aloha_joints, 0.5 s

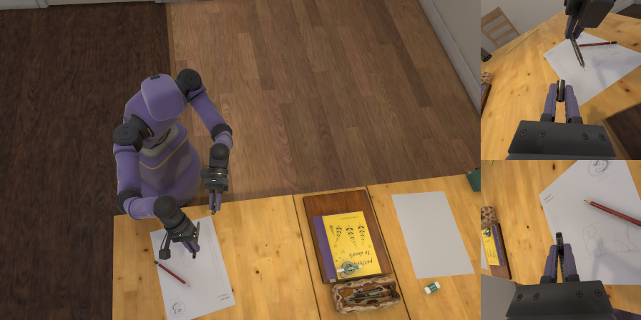R joints 110 47 -38 76 52 -103 -113, 549 -320 103, 62 -12 -77, -68 -57 -45, 10. L joints 87 -12 -35 84 39 -67 155, 516 -177 91, 52 -80 -31, -81 -35 -46, 13. Torso joints 30. Camera 729 -443 1140, -21 39 -90, 80 60 7
[1.527, -0.207, -0.610, 1.473, 0.680, -1.172, 2.699, 0.19, 1.912, 0.819, -0.655, 1.332, 0.903, -1.802, -1.977, 0.14, 0.030]

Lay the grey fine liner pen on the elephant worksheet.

[1.752, -0.401, -0.679, 0.846, 0.980, -1.117, 2.800, 0.00, 2.048, 0.740, -0.834, 0.869, 0.947, -1.902, -2.692, 0.00, 0.030]
